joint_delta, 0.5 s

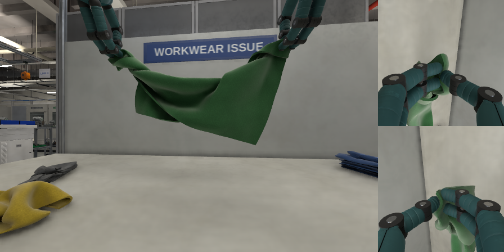R joints 137 79 -64 117 90 -97 -112, 509 -186 1172, 64 0 -77, -77 -2 -64, 0, tips 0 -8 143, 12 7 144, -12 9 145. L joints 147 87 -78 119 -87 89 64, 506 219 1170, 65 0 -76, 76 -1 65, 0, tips 0 7 143, 12 -6 144, -12 -7 144. Torso joints 387. Base. Head 5 0. Camera 186 7 984, 100 9 0, 9 -100 0

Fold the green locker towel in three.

R500499500500499500500500t500525485i500483491m500480490 L500500500500500499499500t500476484i500518490m500518491 B501492500 E500501
